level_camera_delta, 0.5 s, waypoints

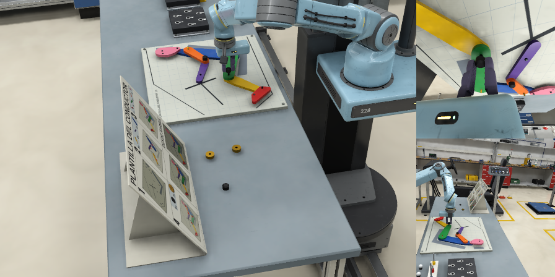R 11 1001 1577, 0 100 -1, -99 0 -16, 17. Base. Camera 1061, -3 64 77, 100 5 0

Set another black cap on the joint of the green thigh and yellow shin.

R501509500501500500483 B500500500
